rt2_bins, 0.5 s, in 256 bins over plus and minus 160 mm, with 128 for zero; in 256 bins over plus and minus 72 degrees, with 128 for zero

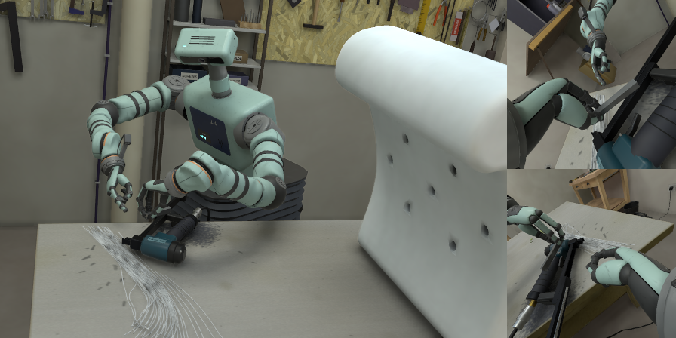R 589 241 55, -44 80 -41, 89 35 -29, 0, tips 28 65 80, 24 93 102, 4 33 54. L 634 369 85, 13 -19 -97, -30 93 -22, 3, tips 13 -30 104, 19 -45 106, 4 -47 105. Camera 1377 1440 730, -66 -66 -36, -73 67 13

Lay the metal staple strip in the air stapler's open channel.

0 121 147 113 129 128 128 255 128 128 128 128 128 128 128 128 128 152 98 119 126 125 125 255 128 128 128 128 129 127 128 128 128
